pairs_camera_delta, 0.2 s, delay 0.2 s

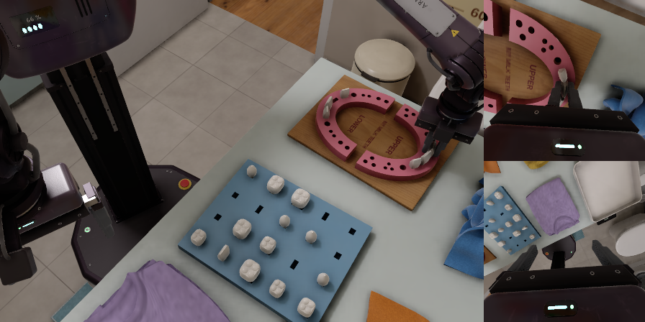R -220 106 536, 2 57 82, -87 41 -27, 110. L 412 -27 968, 2 57 82, 89 36 -27, 13. Base. Camera 831, -1 -57 -82

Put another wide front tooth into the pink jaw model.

R: position x=+1 y=+0 z=+0 | L: position x=+0 y=+1 z=+2 rotation rx=+0.0 ry=-0.1 rz=+0.1 grip=+16 | base forward=+0 left=+0 turn_left=+0.0
